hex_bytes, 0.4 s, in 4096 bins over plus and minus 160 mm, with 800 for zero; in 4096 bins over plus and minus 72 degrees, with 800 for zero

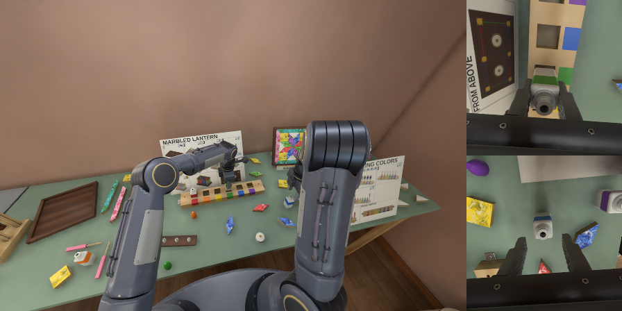R 280 620 418, 0 100 0, 21 0 -98, 47. L -26 647 495, 0 100 0, 21 0 -98, 31. Base. Camera 734, 0 67 74, 100 0 0

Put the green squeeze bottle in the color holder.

8008008008008008009177F57FA873800800800C21800800800
